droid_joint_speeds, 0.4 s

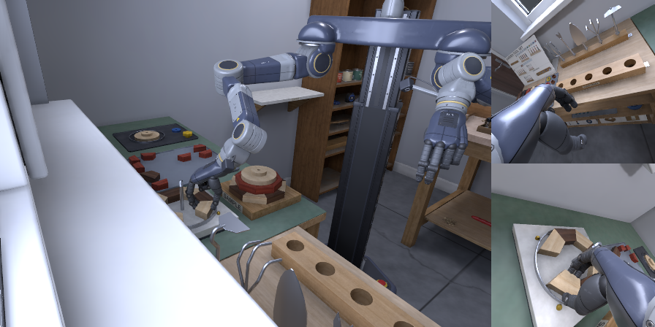R joints 36 79 -106 73 50 -87 118, 568 -308 56, 0 0 -100, 31 -95 0, 33, tips 14 23 124, 24 72 125, 6 72 125, -10 43 56, -22 42 51. L joints 60 77 -74 130 56 -94 61, 409 188 233, 0 0 -100, -100 0 0, 52, tips 15 -14 124, 24 -80 125, 7 -80 125, -10 -40 66, -22 -39 60. Torso joints 567. Base. Camera 1171 147 533, -80 -44 -42, -50 87 4

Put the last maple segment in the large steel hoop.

[0.05, 0.02, -0.06, 0.09, -0.01, 0.08, -0.04, 0.65, -0.010, -0.103, 0.040, 0.005, 0.057, 0.015, 0.002, 0.059, 0.022, 0.000, 0.000, 0.000, 0.000, 0.000, 0.000, 0.00, -0.01, -0.01, 0.00, -0.01, 0.01, 0.00, 0.46, 0.000, 0.000, 0.000, 0.000, 0.000, 0.000, 0.000, 0.000, 0.000, 0.000, 0.000, 0.000, 0.000, 0.000, 0.000, 0.003, 0.000, 0.000, 0.000]
